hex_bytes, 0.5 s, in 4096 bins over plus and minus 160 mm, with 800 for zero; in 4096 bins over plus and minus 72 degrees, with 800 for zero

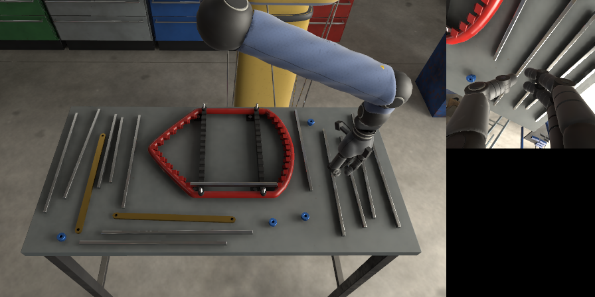R 391 930 595, -4 100 -3, 86 5 51, 12, tips 0 -18 176, 15 17 178, -15 17 178. Base. Camera 1881, 1 81 59, 100 -1 0

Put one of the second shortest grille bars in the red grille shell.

555D367F87CF81EA3CEBF800800800800800800800800800800800800
